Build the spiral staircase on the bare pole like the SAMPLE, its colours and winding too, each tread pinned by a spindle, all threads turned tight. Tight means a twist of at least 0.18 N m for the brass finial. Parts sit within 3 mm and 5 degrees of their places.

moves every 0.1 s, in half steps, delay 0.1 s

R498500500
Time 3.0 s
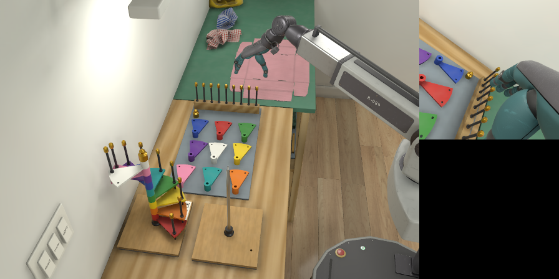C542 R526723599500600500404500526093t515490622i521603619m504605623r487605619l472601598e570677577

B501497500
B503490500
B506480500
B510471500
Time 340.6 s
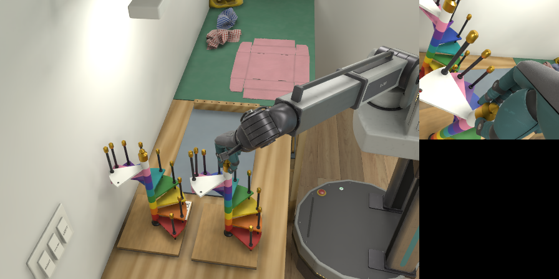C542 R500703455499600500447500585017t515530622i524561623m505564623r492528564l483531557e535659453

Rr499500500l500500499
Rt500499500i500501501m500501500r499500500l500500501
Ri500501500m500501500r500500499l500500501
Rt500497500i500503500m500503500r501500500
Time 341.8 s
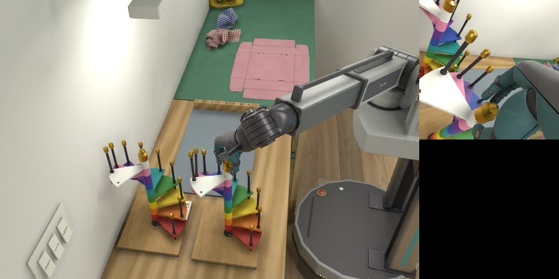C542 R500703455499600500447500585037t515521622i524573623m506573623r491530575l482531566e535659453

R497462503
R497466505l500501502
R499480504
hold
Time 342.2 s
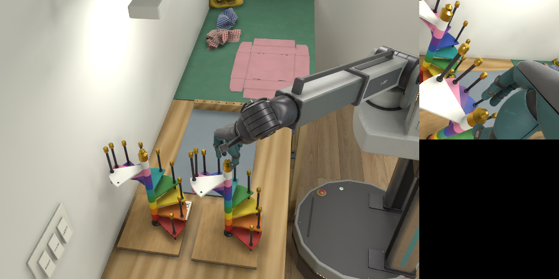C542 R500696455499600500447500585037t515522622i524573623m506573623r492531578l482532570e535653453

hold
hold
R494488508500494500500t500504500i500492500m500496500
R489478513500486500500t500507500i500491500m500493500
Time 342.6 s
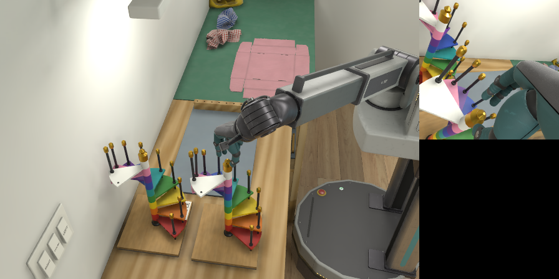C542 R500695455499600500447500585036t515522622i524573623m506573623r492531578l482533570e535652453

R476476528500478500500t500510500i500490499m500490500
R460480542500470500500t500510500i500493499m500495500
R452488550500466500500t500504500m500495500
R450498552500466500500t500504500m500496500
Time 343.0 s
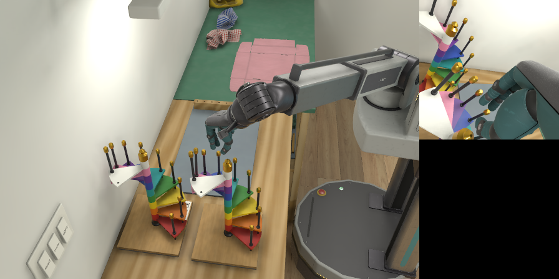C542 R495691461500600500434500575017t515531622i524562623m506564623r492531578l482533570e533648460

R453512548500466500500t501503499m500497499l501500500
R458522540500470502500t500501500m500499500
R473530525498478502500t500501500i500499500m500499500
R485530507498486500500t500505498i499496499m500497499r500500498l500500499
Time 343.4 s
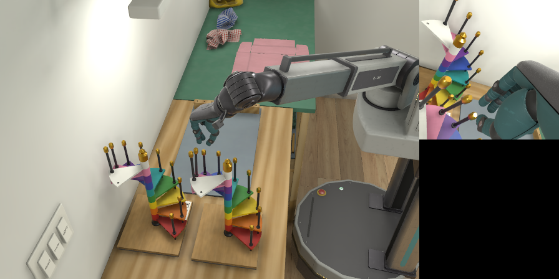C542 R485693471500600500417500555011t515535622i524560622m506560623r492531578l482532570e529650474

R492522494t500501500i500499500m500499500r499500500l500500501
R495512485i500501500m500501500
R494504483t500498501
R495500485
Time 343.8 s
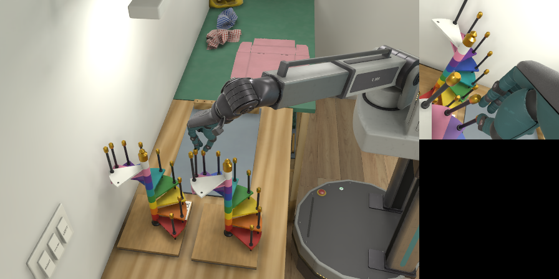C542 R483698469500600500414500552009t515536622i524559622m506560623r491531578l482532570e528655474

R495498487r500500499
R495498489
R497498495
hold
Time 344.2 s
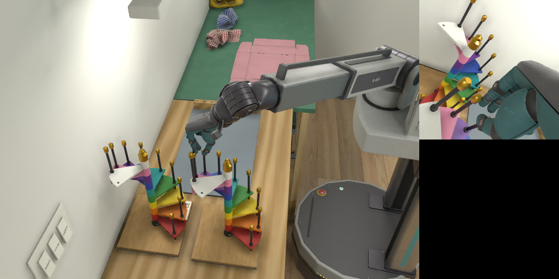C542 R483698466500600499414500552009t515536622i524560622m506560623r491531578l481532571e527655471

R498500502
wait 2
R498498500
R497498497
R497500495
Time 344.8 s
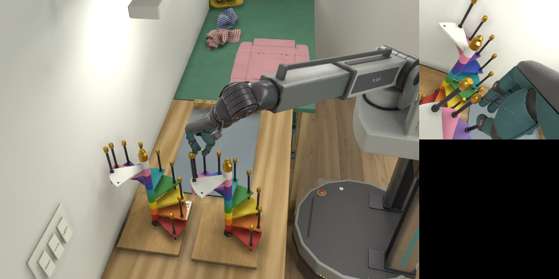C542 R482698465500600499414500552009t515536622i524560622m506560623r491531578l481532571e527655471

R497500497
hold
hold
hold
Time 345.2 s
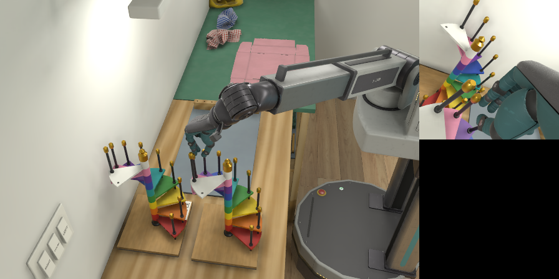C542 R482698464500600499414500552009t515536622i524560622m506560623r491531578l481532571e526654469

R499498506
R501496512
R501492514
R501486514
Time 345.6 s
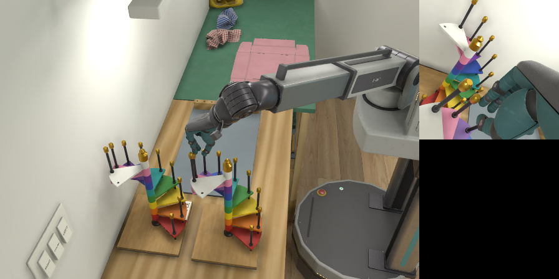C542 R482697465500600499414500552009t515536622i524560622m506560623r491531578l481532571e526654470

R500478510
R499476506
R499484504
hold
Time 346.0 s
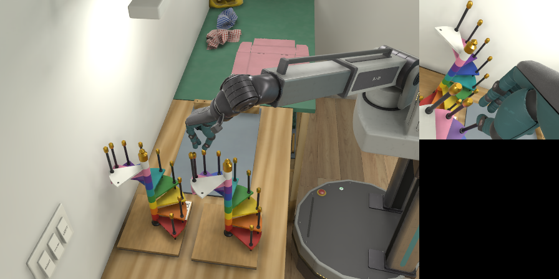C542 R483693466500600499414500552009t515536622i524560622m506560623r491531578l481532571e527651472

hold
hold
R497486503500492500500
R494470501500482500500
R493462495500474500500
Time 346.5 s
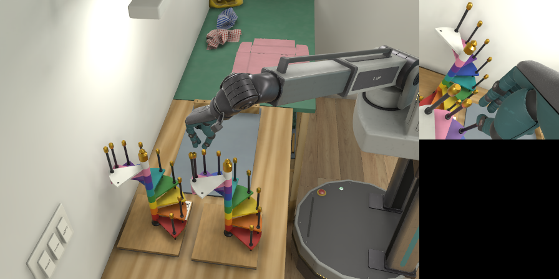C542 R483692466500600499414500551009t515536622i524560622m506560623r491531578l481532571e527649472

R488462492500466500500
R487470489500462500500
R487482487500462500500
R486502485500464500500
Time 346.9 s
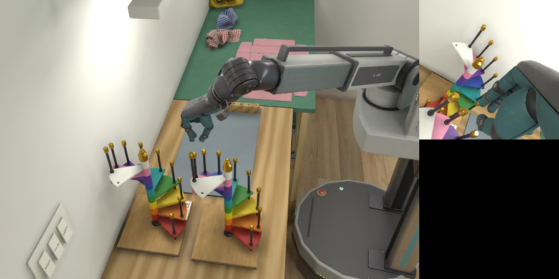C542 R481684464500600500404500528009t515536622i524560622m506560623r491531578l481532571e527643476

R489518486498466500500
R493530489498476500500
R498532492498486500500
R502520489
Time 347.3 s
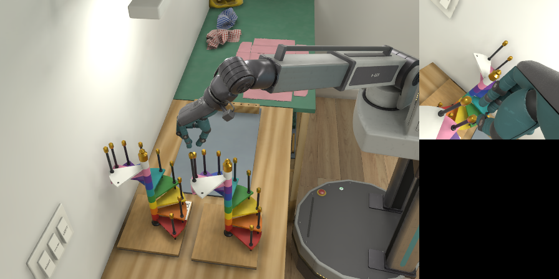C542 R479687460500600500400500504009t515536622i524560622m506560623r491531578l481532571e525645479

R505508485
R504502483
R504500483
R505500485
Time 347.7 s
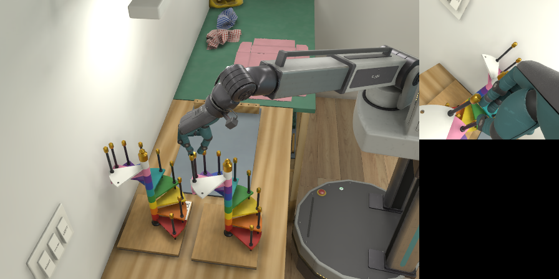C542 R480690457500600499400500502009t515536622i524560622m506560623r491531578l481532571e526648476

R503500487
R501500494
hold
R498498502
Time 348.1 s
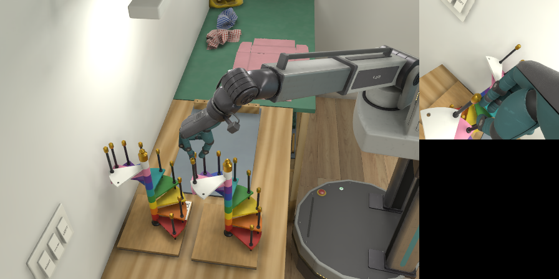C542 R481690454500600499400500502009t515536622i524560622m506560623r491531578l481532571e527648473

hold
hold
R497498507
R497496513
R495492515
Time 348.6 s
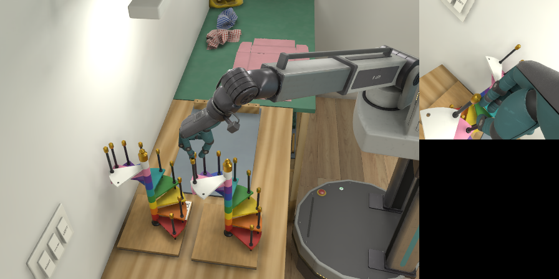C542 R480690454500600499400500502009t515536622i524560622m506560623r491531578l481532571e527648474

R495486513
R496478509
R497476507
R499484504
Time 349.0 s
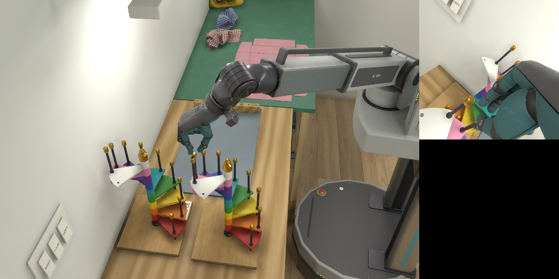C542 R480687456500600499400500502009t515536622i524560622m506560623r491531578l481532571e526645475

hold
hold
hold
R499490504500492500500t500496500i500504500m500503500
R501482504500484500500t500492500i500507500m500507500
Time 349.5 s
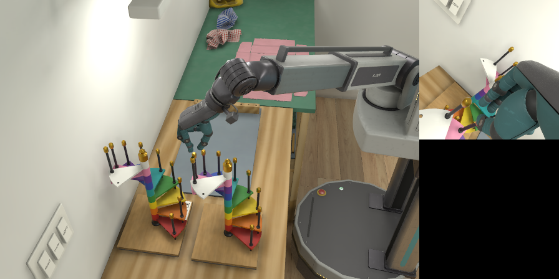C542 R480685456500600499400500502009t515536622i524560622m506560623r491531578l481532571e526644476

R507478505500476500500t500490500i500510500m500510500
R512480506498468500500t500490500i500509500m500509500
R515484505498464500500
R520488506500464498500
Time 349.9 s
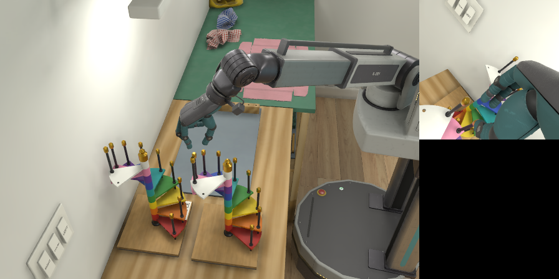C542 R481681456500600499401500484029t515526622i524569623m506570623r491531578l481532571e527640480

R525496502500464498500t500499500
R527502502498464500500i500501500
R527508502498462500500
R529514502500462498500
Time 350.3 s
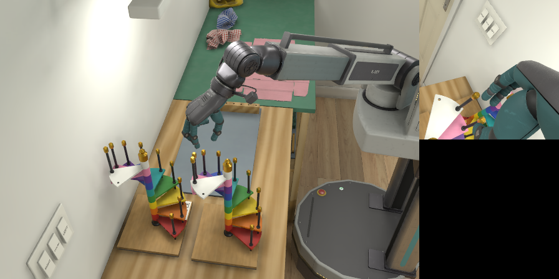C542 R486680456500600499408500461035t515523622i524572623m506572623r491531578l481532571e529640487

R531520499500464498500
R531522499500464500500
R529524500500464500500
R527528502500464498500
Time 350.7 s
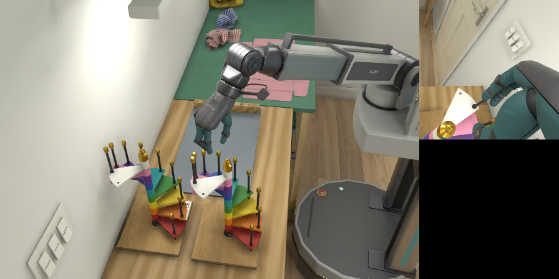C542 R494684456501600499425500434035t515523622i524573623m506572623r491531578l481532571e531644491

R523532501500464498500
R519532502500464500500
R515534503500464500500
R511534502500468500500
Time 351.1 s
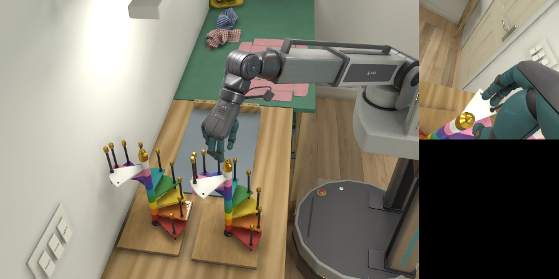C542 R499691455501600500445500416035t515523622i524573623m506572623r491531578l481532571e531649495

R504534501500478500500
R500536502500490500500
R499534504500496498500
R497532505
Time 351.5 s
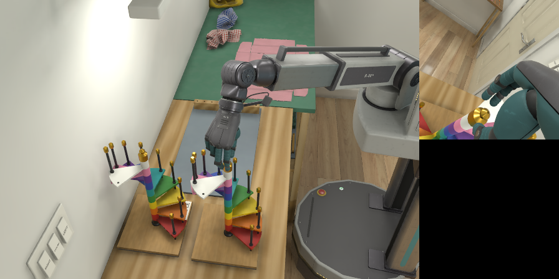C542 R501698455500600500460500408035t515523622i524573623m506572623r491531578l481532571e528656496

R497520503
hold
hold
hold
R501498504
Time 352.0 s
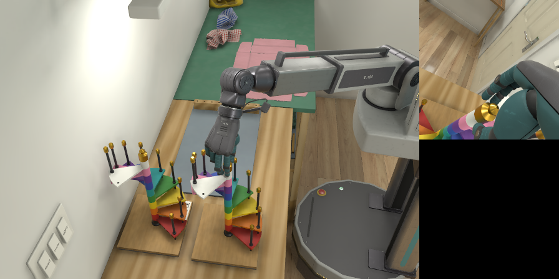C542 R501703455501600500461501408035t515523622i524573623m506572623r491531578l481532571e528660496

R501496504
hold
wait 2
Rt500503500i500497500m500497500
Rt500505500i500496500m500496500
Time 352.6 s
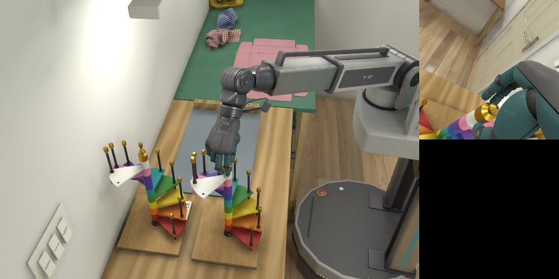C542 R501703455501600500461501408035t515523622i524573623m506572623r491531578l481532571e528660496

Ri500496500m500496500
Rt500504500i500496500m500496500
Rt500504500i500496500m500496500
Ri500496500m500496500
